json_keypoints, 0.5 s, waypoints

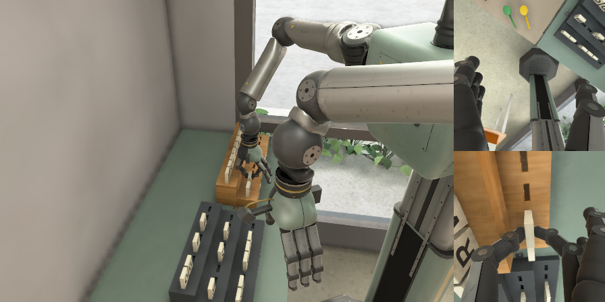R 303 -477 882, -1 0 -100, -87 48 1, 6, tips 0 -12 144, 23 79 145, 0 11 146, -23 78 145. L 478 164 1250, 0 0 -100, 0 -100 0, 126, tips 0 76 145, 23 -74 147, 0 -74 147, -23 -74 147. Base. Camera 712 567 1796, -24 -78 -58, -95 31 -2
{"right": {"points": [305.1, -476.9, 1002.4, 314.8, -483.5, 882.3, 292.0, -470.9, 882.6], "thumb": [0.0, -12.5, 144.2], "index": [23.0, 78.7, 145.1], "middle": [0.0, 11.4, 145.9], "ring": [-23.0, 78.0, 144.7]}, "left": {"points": [478.6, 163.4, 1370.0, 478.3, 90.6, 1249.9, 478.3, 236.7, 1250.1], "thumb": [0.0, 75.7, 144.9], "index": [23.0, -74.1, 146.5], "middle": [0.0, -74.1, 146.5], "ring": [-23.0, -74.1, 146.5]}, "base": [0.0, 0.0, 0.000]}

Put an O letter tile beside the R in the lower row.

{"right": {"points": [304.8, -475.8, 988.4, 312.1, -482.1, 868.4, 294.7, -472.3, 868.5], "thumb": [0.0, 0.7, 138.3], "index": [23.0, 78.6, 145.2], "middle": [0.0, -9.7, 135.7], "ring": [-23.0, 77.7, 144.9]}, "left": {"points": [477.9, 163.7, 1370.2, 477.7, 90.7, 1250.2, 477.8, 236.8, 1250.2]}, "base": [0.1, 0.3, 0.000]}
